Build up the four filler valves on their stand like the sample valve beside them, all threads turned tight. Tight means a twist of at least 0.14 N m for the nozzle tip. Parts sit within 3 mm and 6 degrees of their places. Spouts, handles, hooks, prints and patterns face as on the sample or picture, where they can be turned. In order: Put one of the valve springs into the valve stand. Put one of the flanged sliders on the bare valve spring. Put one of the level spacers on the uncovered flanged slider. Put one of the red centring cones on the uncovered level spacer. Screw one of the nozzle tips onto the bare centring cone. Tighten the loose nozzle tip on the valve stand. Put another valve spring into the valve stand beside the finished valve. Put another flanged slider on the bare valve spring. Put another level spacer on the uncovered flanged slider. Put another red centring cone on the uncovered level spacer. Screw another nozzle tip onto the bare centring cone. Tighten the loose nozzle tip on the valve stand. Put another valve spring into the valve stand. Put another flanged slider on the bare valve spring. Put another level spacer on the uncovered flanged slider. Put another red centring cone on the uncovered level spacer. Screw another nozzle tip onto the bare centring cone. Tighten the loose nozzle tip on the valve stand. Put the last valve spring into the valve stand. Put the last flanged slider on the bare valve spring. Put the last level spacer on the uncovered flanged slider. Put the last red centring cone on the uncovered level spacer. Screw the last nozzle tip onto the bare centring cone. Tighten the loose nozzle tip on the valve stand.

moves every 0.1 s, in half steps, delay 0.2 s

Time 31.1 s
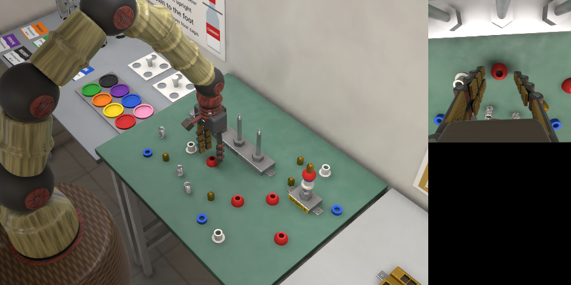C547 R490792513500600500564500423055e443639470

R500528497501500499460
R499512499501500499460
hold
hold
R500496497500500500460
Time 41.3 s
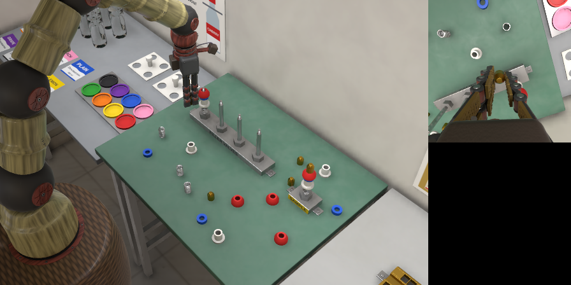C547 R476762550500600499455500589019e428632479

R531486543501468499500
R515494519503484500500
hold
R500496497
hold
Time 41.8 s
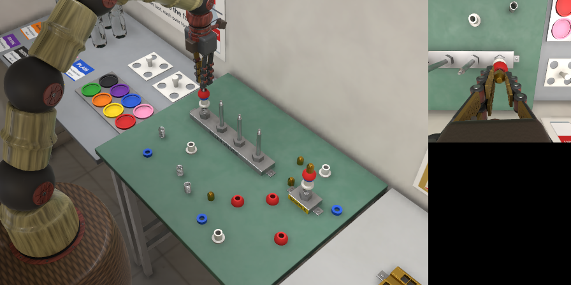C547 R484759560499600500432500573019e432637484

hold
R500508497
R500516497
R500522497
R500520497
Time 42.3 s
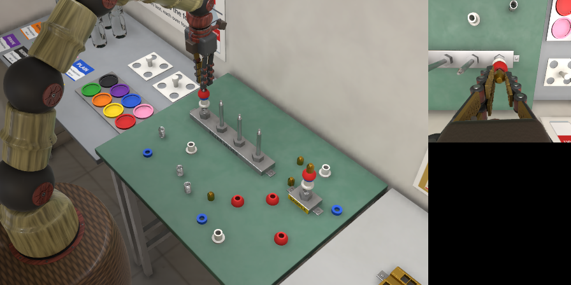C547 R484761560500600500432500573019e433638485

R500512497
hold
R499500496
hold
R499500496500508500500
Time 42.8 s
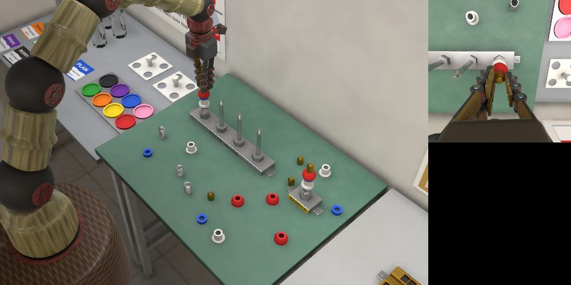C547 R484764561500600500432500573019e433639486

R500500497500546500500
R500500497500588500500
R500500497500612500500
R500500497500616500500
R500500497500616500500
